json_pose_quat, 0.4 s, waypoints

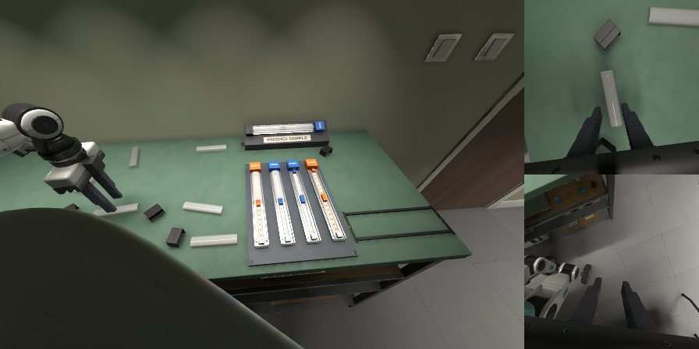R 259 -400 153, 0 0 -100, 8 -100 0, 38. L 200 577 54, 0 -1 -100, 77 64 0, 38. Base. Head 30 46. Camera 139 40 498, 60 35 -72, 50 -87 0
{"right": {"position": [0.259, -0.400, 0.153], "rotation": [0.001, -0.999, -0.042, -0.001], "gripper": 0.038}, "left": {"position": [0.200, 0.577, 0.054], "rotation": [0.002, 0.425, 0.905, -0.002], "gripper": 0.038}, "base": [0.000, 0.000, 0.000], "head": [0.524, 0.802]}

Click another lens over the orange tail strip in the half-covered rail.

{"left": {"position": [0.194, 0.584, 0.051], "rotation": [0.000, 0.409, 0.913, 0.001]}}
